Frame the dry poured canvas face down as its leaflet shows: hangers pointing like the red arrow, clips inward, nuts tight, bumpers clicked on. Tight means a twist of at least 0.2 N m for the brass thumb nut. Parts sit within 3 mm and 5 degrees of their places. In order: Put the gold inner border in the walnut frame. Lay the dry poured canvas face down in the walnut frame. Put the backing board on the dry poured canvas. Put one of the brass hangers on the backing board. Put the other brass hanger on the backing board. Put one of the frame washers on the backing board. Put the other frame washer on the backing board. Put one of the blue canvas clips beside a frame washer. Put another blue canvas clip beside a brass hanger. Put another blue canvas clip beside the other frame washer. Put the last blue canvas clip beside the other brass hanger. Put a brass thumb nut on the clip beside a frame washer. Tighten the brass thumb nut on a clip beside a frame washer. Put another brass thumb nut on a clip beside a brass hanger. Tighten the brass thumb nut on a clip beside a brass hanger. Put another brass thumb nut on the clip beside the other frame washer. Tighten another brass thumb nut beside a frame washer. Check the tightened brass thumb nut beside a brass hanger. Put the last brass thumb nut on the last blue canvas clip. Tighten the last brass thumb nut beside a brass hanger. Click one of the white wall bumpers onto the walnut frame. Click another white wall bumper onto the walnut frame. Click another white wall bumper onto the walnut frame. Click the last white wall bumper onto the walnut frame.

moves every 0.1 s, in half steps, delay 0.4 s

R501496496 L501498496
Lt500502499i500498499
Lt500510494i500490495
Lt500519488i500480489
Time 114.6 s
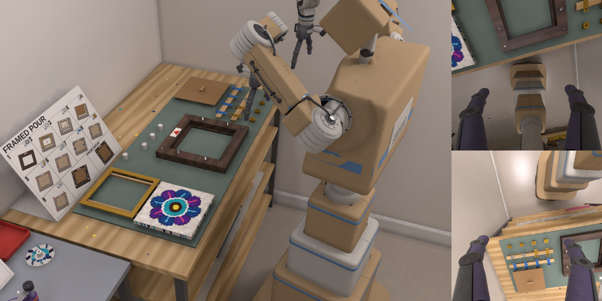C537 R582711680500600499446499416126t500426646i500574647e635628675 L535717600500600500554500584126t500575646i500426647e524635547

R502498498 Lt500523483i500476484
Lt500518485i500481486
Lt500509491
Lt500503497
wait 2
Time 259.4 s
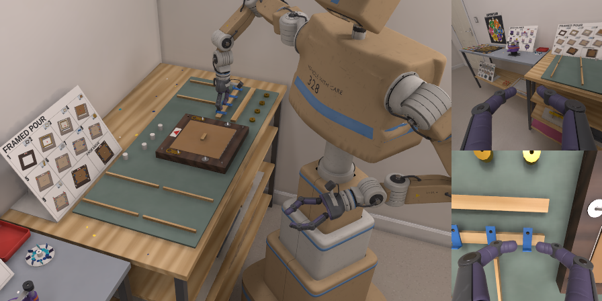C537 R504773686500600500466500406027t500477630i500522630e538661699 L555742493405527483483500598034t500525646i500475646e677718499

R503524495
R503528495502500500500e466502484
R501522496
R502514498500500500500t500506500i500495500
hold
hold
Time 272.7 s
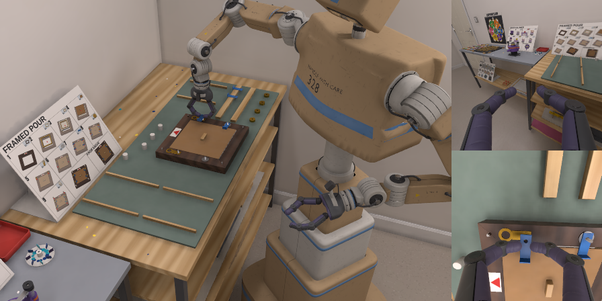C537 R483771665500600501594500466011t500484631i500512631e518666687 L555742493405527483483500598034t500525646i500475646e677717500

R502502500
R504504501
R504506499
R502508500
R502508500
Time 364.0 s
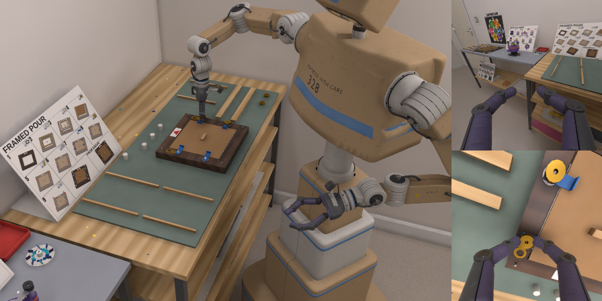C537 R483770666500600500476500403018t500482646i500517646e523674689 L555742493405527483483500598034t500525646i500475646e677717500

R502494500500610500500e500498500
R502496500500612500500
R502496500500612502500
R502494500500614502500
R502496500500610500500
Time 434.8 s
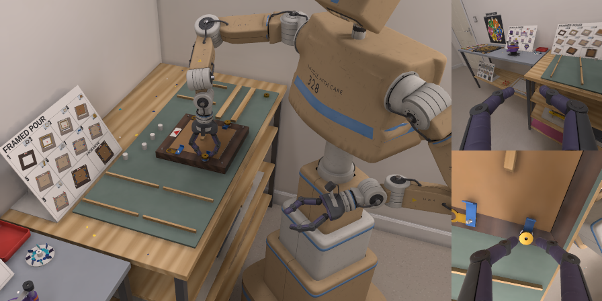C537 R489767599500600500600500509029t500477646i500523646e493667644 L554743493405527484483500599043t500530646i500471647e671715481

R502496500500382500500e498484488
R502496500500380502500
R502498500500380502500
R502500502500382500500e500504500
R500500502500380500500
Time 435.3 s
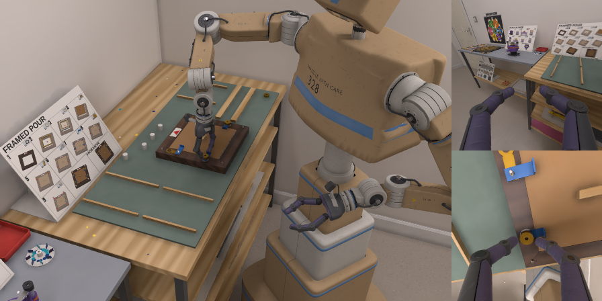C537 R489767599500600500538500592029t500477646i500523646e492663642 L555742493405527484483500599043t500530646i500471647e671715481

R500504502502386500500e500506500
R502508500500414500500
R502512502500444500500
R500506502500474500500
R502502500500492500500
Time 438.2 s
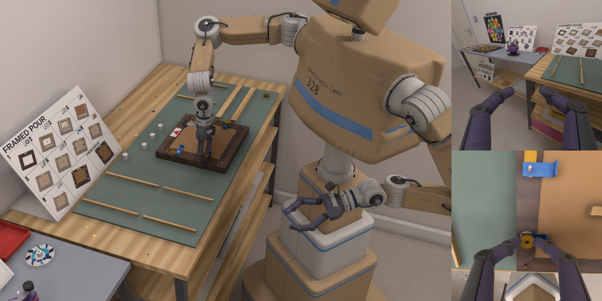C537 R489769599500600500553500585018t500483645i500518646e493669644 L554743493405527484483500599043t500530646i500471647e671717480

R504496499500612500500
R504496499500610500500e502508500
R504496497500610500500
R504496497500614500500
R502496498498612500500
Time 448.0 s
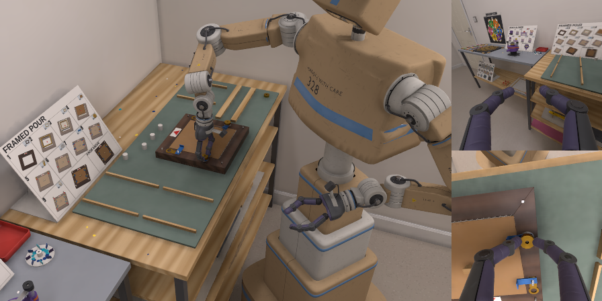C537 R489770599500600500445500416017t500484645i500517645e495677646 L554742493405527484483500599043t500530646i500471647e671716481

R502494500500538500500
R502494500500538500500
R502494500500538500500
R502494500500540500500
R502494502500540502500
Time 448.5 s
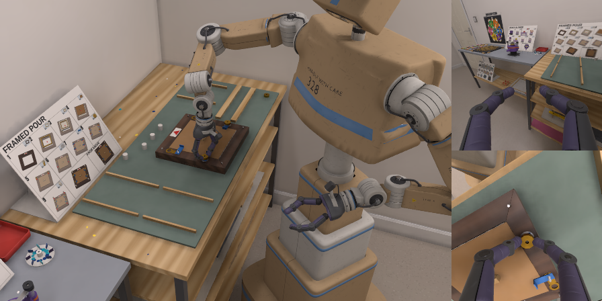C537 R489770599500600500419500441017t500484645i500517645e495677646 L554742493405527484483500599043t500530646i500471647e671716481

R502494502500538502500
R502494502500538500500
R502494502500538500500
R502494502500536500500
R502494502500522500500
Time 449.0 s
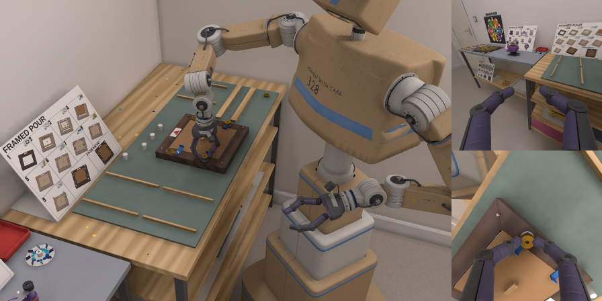C537 R489770599500600500403500474017t500484645i500517645e495678647 L554742493405527484483500599043t500530646i500471647e671716481

hold
R502494502500502500500
hold
Rt500521490i500469484
Rt500507497i500489496
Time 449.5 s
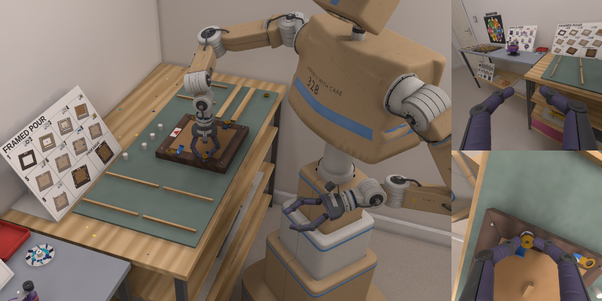C537 R489770599500600500400500498017t500484645i500517645e496679647 L554743493405527484483500599043t500530646i500471647e671716481

Rt500499500i500501500
Rt500497500i500503500
hold
R502498500
R502496500500498500500
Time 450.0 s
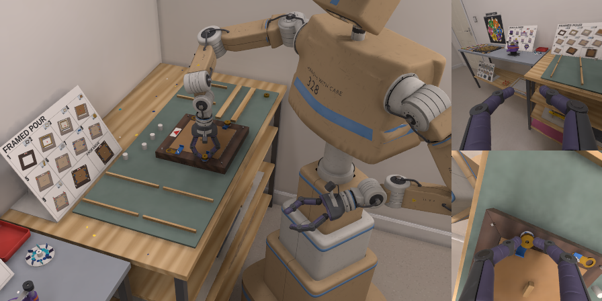C537 R489769599500600500400500498020t500482645i500519646e496679647 L555742493405527484483500599043t500530646i500471647e671716481

R502488500500486500500e496486499
R502478500500470500500e491470498
R502482500500444500500t500498500e493472495
R502492502500418500500i500501500e495482495
R502496500500406500500t500497501i500501501e497490495
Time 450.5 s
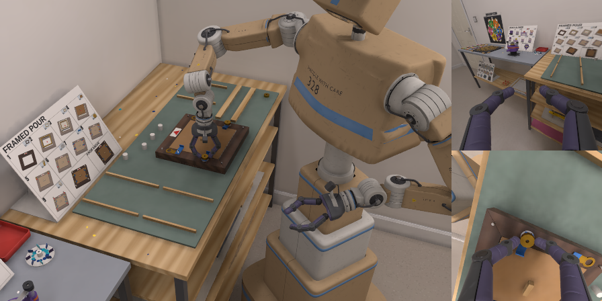C537 R489769599500600500400500496024t500480645i500521646e496679647 L554743493405527484483500599043t500530646i500471647e671716481

R502498500500404500500
R502498500500406500500
R502498502500406500500e496488493
R502500502502402500500
R502502500500408500500
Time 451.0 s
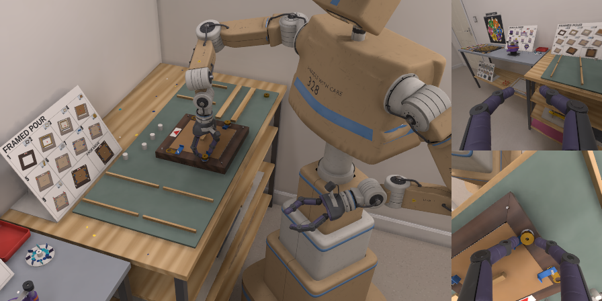C537 R489767599500600500429500430028t500477646i500522646e494673646 L554742493405527484483500599043t500530646i500471647e671716481

R500508502500430500500
R500512502500458500500i500501500
R502508502500480500500
hold
hold
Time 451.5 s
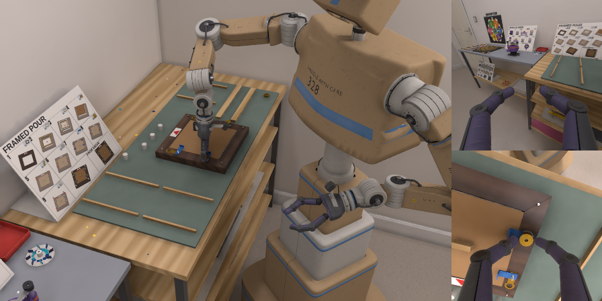C537 R489768599500600500501500400028t500477646i500522647e494672645 L555743493405527484483500599043t500530646i500471647e671716481

R502498500500504502500
R500498500500506500500t500505500i500495500
hold
R500496500500502500500t500505500i500495500
Rt500501500i500494500
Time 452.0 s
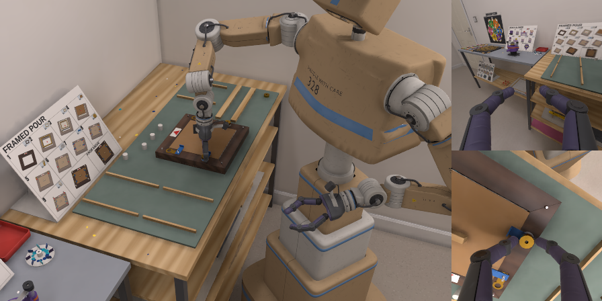C537 R489769599500600500509500400029t500477646i500523647e494672645 L555742493405527484483500599043t500530646i500471647e671716481

Rt500506498i500492497
R502498500t500518492i500476489
Rt500528486i500464479
Rt500530484i500461476
Rt500530484
R502496500500504500500i500461476
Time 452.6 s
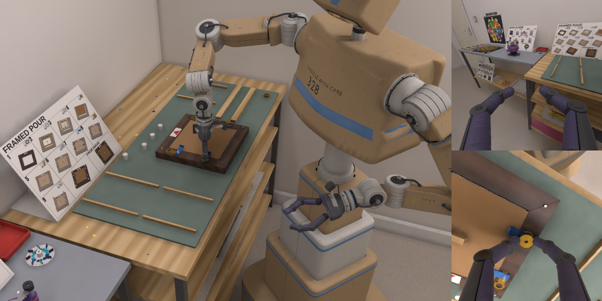C537 R488769599500600500507500400020t500481646i500517647e494672645 L555742493405527484483500599043t500530646i500471647e671716481

R502496500500510500500
R502496500500512500500
R502496500500512502500
R502496500500510502500
R502496500500510500500
R502496500500512500500
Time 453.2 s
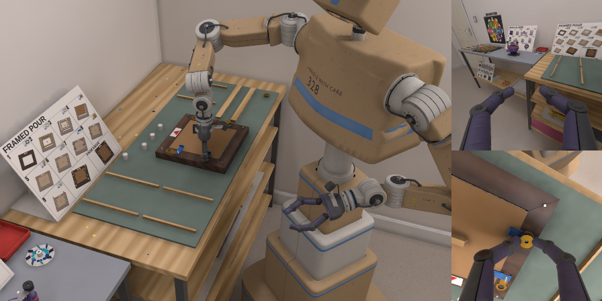C537 R488769599500600500503500400017t500483645i500516646e494673645 L554742493405527484483500599043t500530646i500471647e671716481

R502496500500512500500
R502496500500510500500
R502496500500512500500
R502496500500512500500
R502496500498512500500
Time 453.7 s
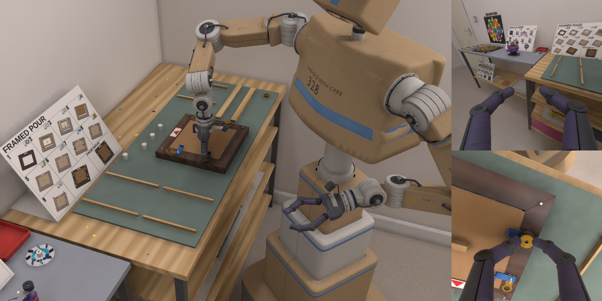C537 R488769599500600500493500400017t500483645i500517646e494673645 L554742493405527484483500599043t500530646i500471647e671716481

R502496500498510500500
R502496500500510500500
R502496500500508500500
R502496500500506500500
R502496500500506500500
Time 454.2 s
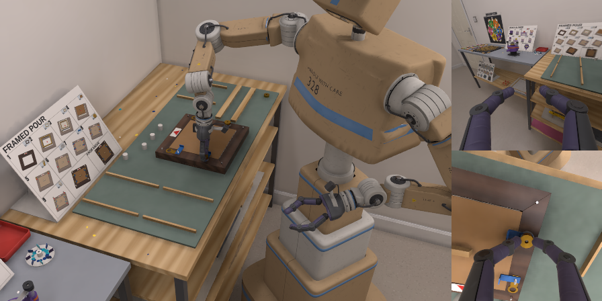C537 R488769599500600500483500402017t500483645i500516646e494674646 L554742493405527484483500599043t500530646i500471647e671716481

hold
R502496500500504502500
R502496500500504502500
R502496500500504500500
R502496500500504500500
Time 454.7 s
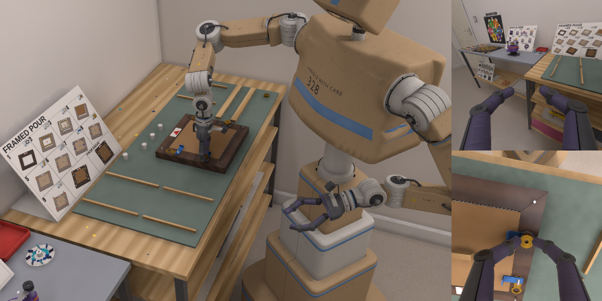C537 R488769599500600500477500403017t500483645i500516646e494674645 L554742493405527484483500599043t500530646i500471647e671716481

R502496500500506500500
hold
R502496500500504500500
R502496500500506500500
R502496500500508500500e497492496
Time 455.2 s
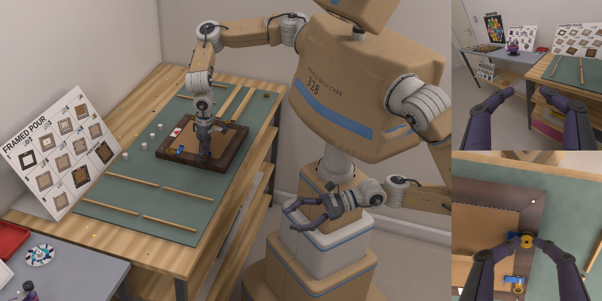C537 R488769599500600500474500403017t500483645i500516646e494674645 L554742493405527484483500599043t500530646i500471647e671716481

R502496500500510500500
R502496500500512500500
R502496500500512500500
R502496500500512500500
R502496500500510502500
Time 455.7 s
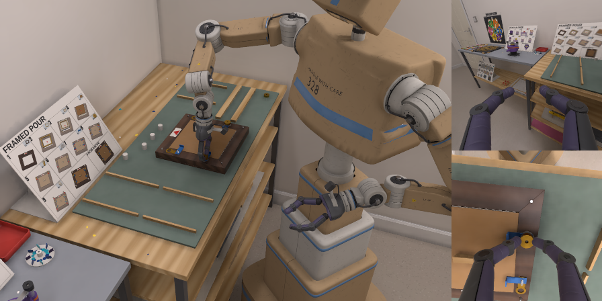C537 R488769599500600500469500405017t500483645i500516646e494673645 L554743493405527484483500599043t500530646i500471647e671717481

R502496500500512502500
R502496500500512500500
R502496500500508500500
R502496500500506500500
hold
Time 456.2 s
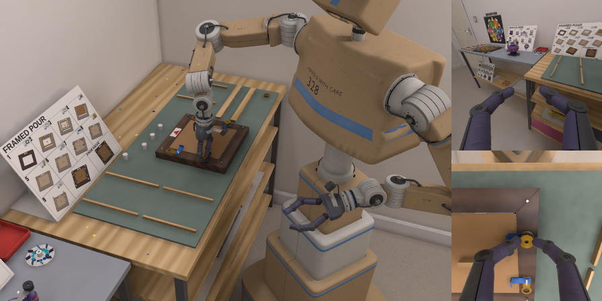C537 R488769599500600500460500408017t500483645i500517646e494674645 L554742493405527484483500599043t500530646i500471647e671717481

R502496500500504500500
R502496500500506500500
hold
R502496500500504500500
R502496500500506500500
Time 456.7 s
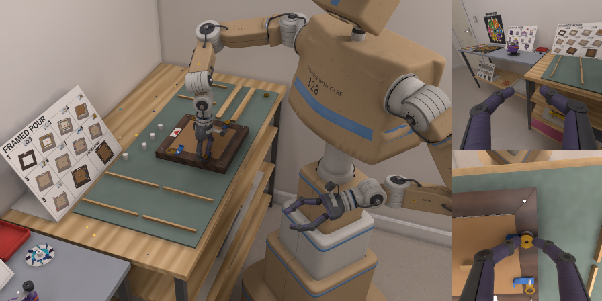C537 R488769599500600500456500410017t500483645i500517646e494674645 L554742493405527484483500599043t500530646i500471647e671717481

hold
R502496500500504500500
R502496500500504500500
R502496500500506500500
R502496500500508502500
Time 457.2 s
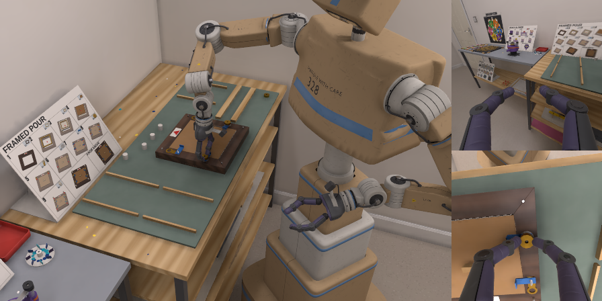C537 R488769599500600500452500412017t500483645i500517646e494674645 L554742493405527484483500599043t500530646i500471647e671717481

R502496500500510502500
R502496500500512500500
R502496500500514500500
R502496500500512500500
R502496500498512500500
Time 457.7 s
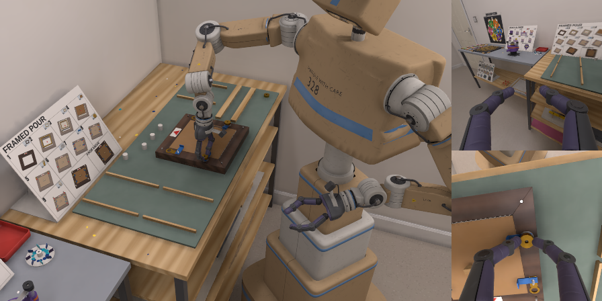C537 R488769599500600501448500415017t500483645i500517646e494674645 L554742493405527484483500599043t500530646i500471647e671717481

R502496500498512500500
R502496500500512500500
R502496500500512500500
R502496500500512500500
R502496500500510500500
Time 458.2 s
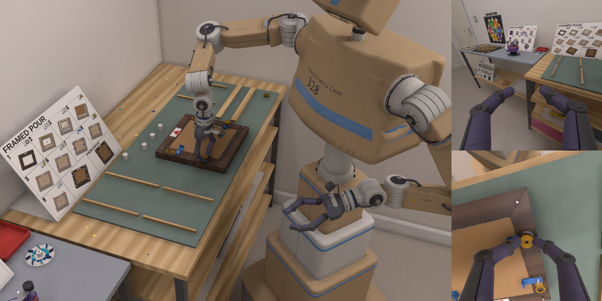C537 R488769599500600500439500420017t500483645i500517646e494675646 L554742493405527484483500599043t500530646i500471647e671717481

R502496500500506500500
R502496500500506500500
hold
R502496500500504500500
R502498500500500500500
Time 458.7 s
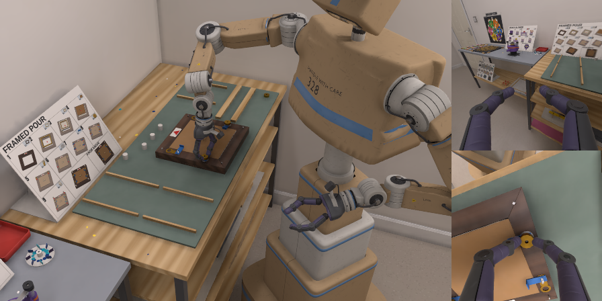C537 R488770599500600500434500425017t500483645i500517646e494675646 L554742493405527484483500599043t500530646i500471647e671717481

hold
hold
hold
hold
Rt500522490i500468483
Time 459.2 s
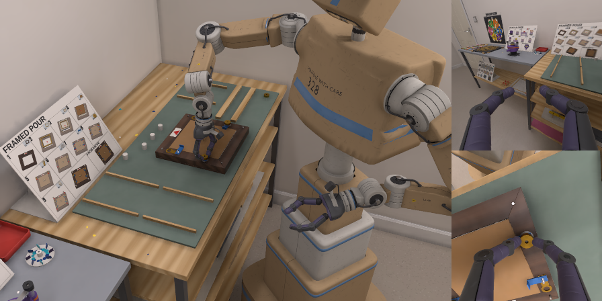C537 R488770599500600500433500426017t500483645i500517646e494675646 L555742493405527484483500599043t500530646i500471647e671717481

R502496500t500508497i500488496
Rt500499500i500501500
Rt500497500i500503500
R502496502t500497500i500504500
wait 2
Ri500501500
Rt500499500i500501500
R502494500i500501500
R502488500
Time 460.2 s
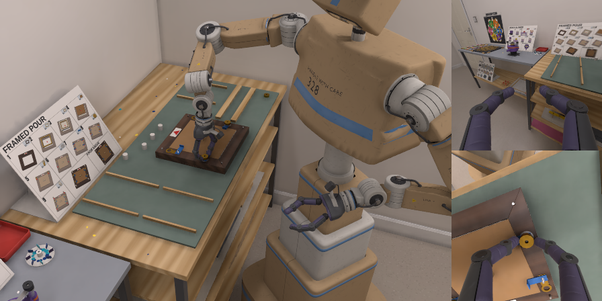C537 R488769599500600500433500426026t500478646i500521646e494675646 L554742493405527484483500599043t500530646i500471647e671717481

R502476502
R503468505500498500500t500498500i500502500
R501472516500482500500
R499480533500462500500
R498490560502436500500
R496496578502416500500
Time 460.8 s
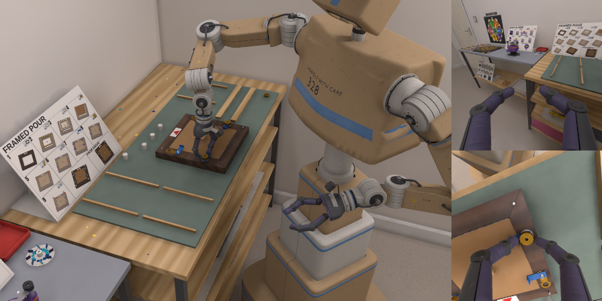C537 R489765600500600500433500426029t500477646i500522647e494673647 L554742493405527484483500599043t500530646i500471647e671717481

R495498585500408500500
R495498585500404500500
R495498587500402500500e531482563
R495496587500402500500
R497496584500404500500
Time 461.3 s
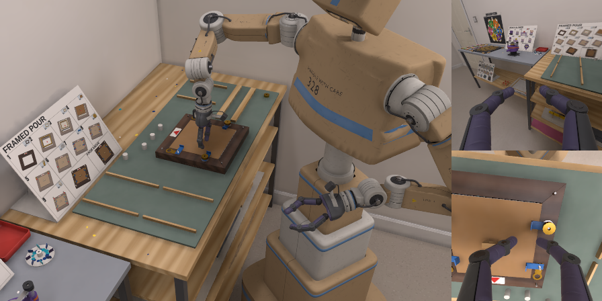C537 R487763615500600500488500401032t500476646i500524647e498669661 L555742493405527484483500599043t500530646i500471647e671717481

R495498587502402502500
R495498585502404502500
R495498587502402500500
R497498584500404500500
R497498584500404500500
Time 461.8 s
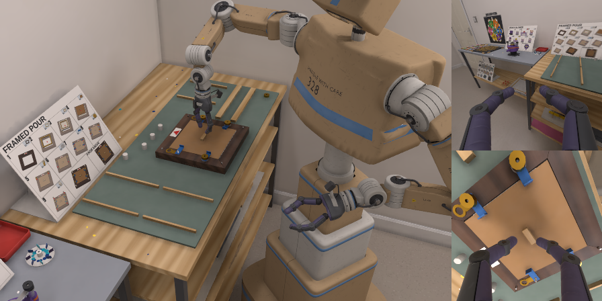C537 R486763636500600499563499422032t500476646i500524647e507666676 L554742493405527484483500599043t500530646i500471647e671717481

R498500568500422502500
R498502551502438502500
R501504533502460502500
R500504518500476502500
R501504506500490500500
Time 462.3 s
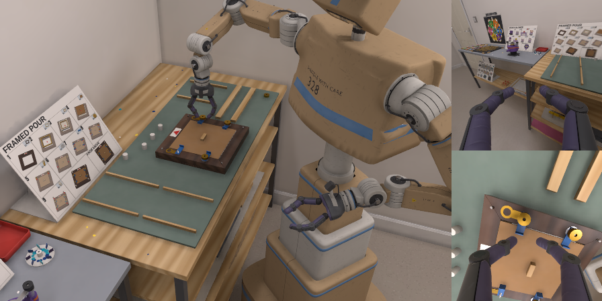C537 R484764661500600499600500505032t500476646i500524647e520664689 L554742493405527484483500599043t500530646i500471647e671717481

R502504502
hold
hold
hold
R504504499500494502500t500502499i500496499
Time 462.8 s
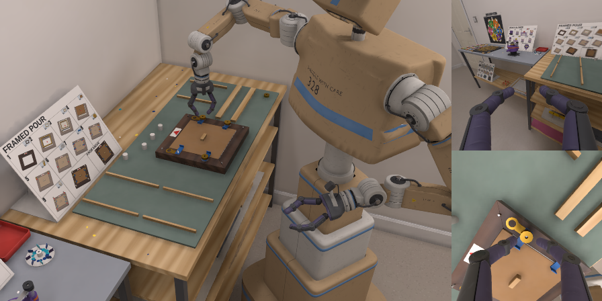C537 R484765666500600500597500525032t500476646i500524647e521664690 L554742493405527484483500599043t500530646i500471647e671717480

R504512497500488502500t500506499i500491498
R502514498t500502500i500497500
R502512500t500499501i500502501
R502508500500500500500
R502504500
hold
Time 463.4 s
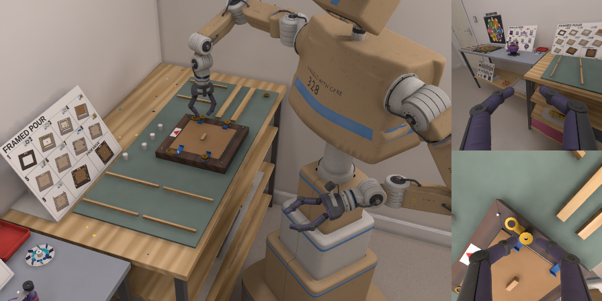C537 R484768665500600500595501530023t500479645i500519645e520665689 L554742493405527484483500599043t500530646i500471647e671717481

Ri500501500
Rt500505500i500495500
hold
Rt500505500i500495500
Rt500500499i500495500
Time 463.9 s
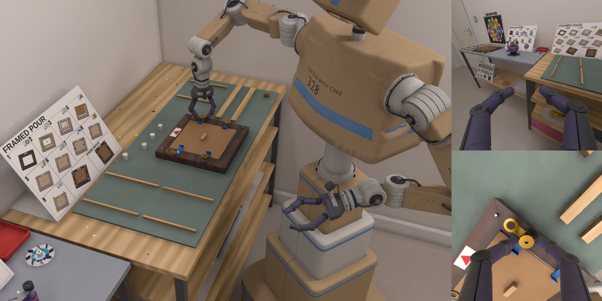C537 R484770666500600500595500531029t500477646i500522647e519665688 L554742493405527484483500599043t500530646i500471647e671717481

Rt500506498i500491497
Rt500518493i500475489
Rt500528486i500463478
Rt500530484i500460475
Ri500460475
Rt500529485
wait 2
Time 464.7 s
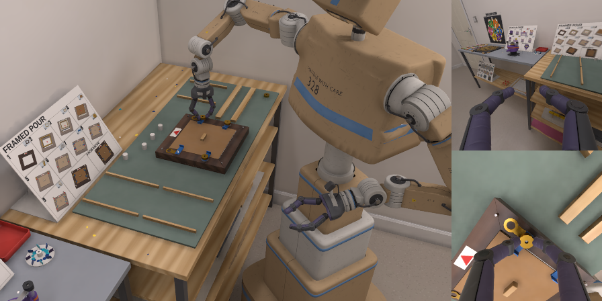C537 R484770666500600500595500531017t500483645i500517646e519665688 L554742493405527484483500599043t500530646i500471647e671717481

R504494499500506500500
R504494499500512500500
R504496499500516500500
R504496499500516500500
R504494499500518500500
R504494499500516500500
R502496500500514500500
R502496500500510502500
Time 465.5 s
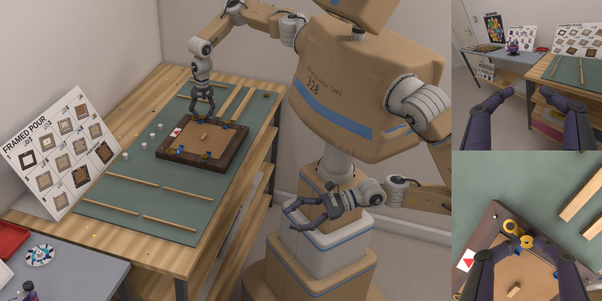C537 R484770665500600500598500522017t500483645i500517646e519665688 L554742493405527484483500599043t500530646i500471647e671717480

R502496500500496500500
hold
hold
hold
hold
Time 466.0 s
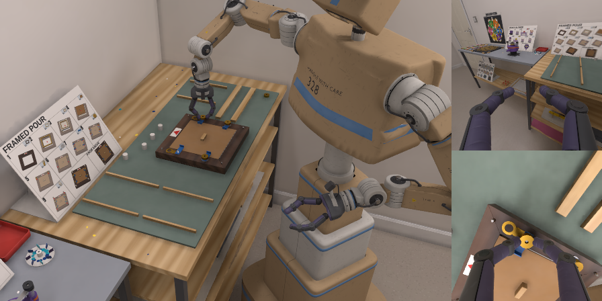C537 R484770665500600500599500513017t500483645i500517646e519666688 L554742493405527484483500599043t500530646i500471647e671717481

Rt500515494i500477490
Rt500501500i500499500
R504494499t500498500i500502500
Rt500496500i500504500
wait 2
Ri500502500
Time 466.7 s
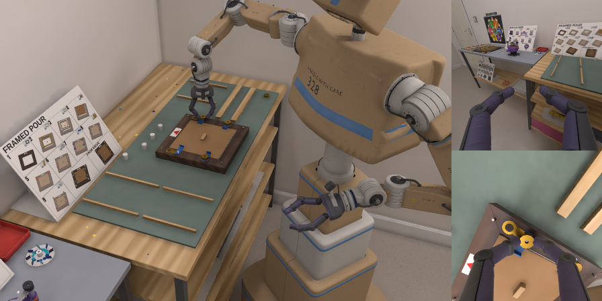C537 R484770665500600500599500515021t500481646i500519647e519665688 L554742493405527484483500599043t500530646i500471647e671717481

Rt500499500
R502496500
R502492500
R502482500
R502470500
R511466506t500495500i500505500
R529472521
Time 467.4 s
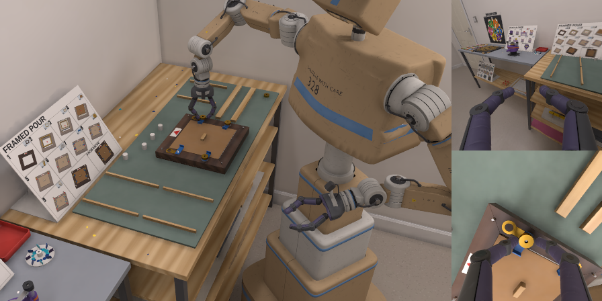C537 R484770666500600500599500515028t500478646i500522647e519665688 L554742493405527484483500599043t500530646i500471647e671717481

R552484542500502500500i500504500
R576492564500504500500
R593496577500504500500
R598496578500504500500e600480541
R598498580500504500500e600482530
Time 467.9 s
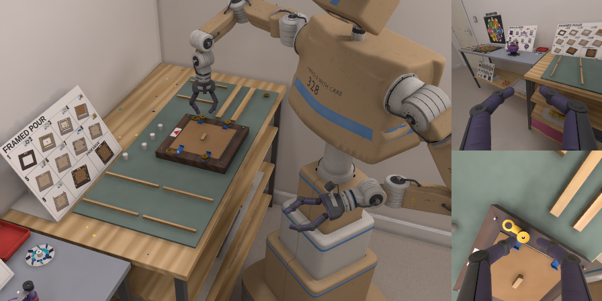C537 R488763669500600500599500515036t500473646i500526647e527663694 L554742493405527484483500599043t500530646i500471647e671717481

R598498580500504500500e605480523
R596498578500504500500
R598498580500506500500
R596496580500506500500e584478499
R596496580500504500500e576482494
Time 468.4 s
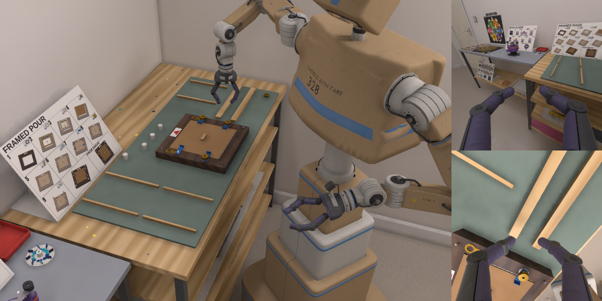C537 R509763687500600500599500511038t500473646i500527647e548658702 L555742493405527484483500599043t500530646i500471647e671716480

R596500580500504500500e568488492
R594504579500504500500e553492491
R584512571500504500500e542504493
R561522551
R539528531502502500500
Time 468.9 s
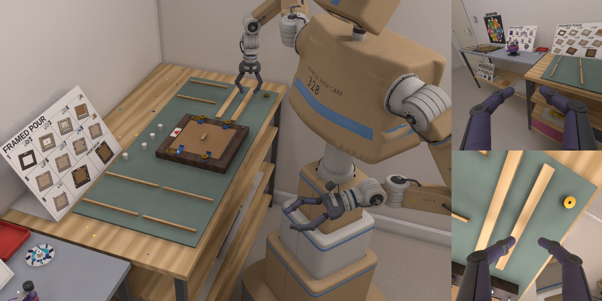C537 R537763711500600500600500507038t500473646i500527647e575652703 L555742493405527484483500599043t500530646i500471647e671717481

R517526513502502500500
R505516503
R502510498
hold
hold
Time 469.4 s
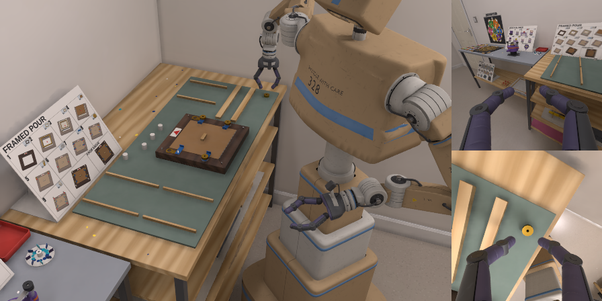C537 R555769725499600499600501504038t500473646i500527647e581656702 L555742493405527484483500599043t500530646i500471647e671717481

hold
hold
hold
R497496496
hold
